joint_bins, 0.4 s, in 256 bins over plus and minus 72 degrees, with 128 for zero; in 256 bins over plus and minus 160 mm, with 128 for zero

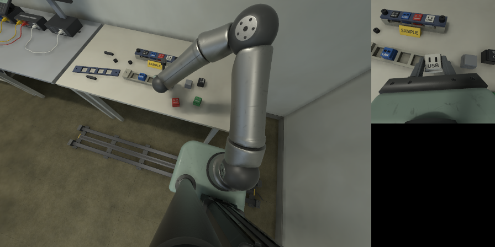R joints -16 46 50 117 64 -57 125, 452 422 102, 71 23 -67, 31 -95 0, 44. Torso joints 503. Base. Camera -14 167 688, 35 11 -93, 29 -96 0

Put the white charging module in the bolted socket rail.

106 145 124 93 148 106 125 79 128 128 128 128
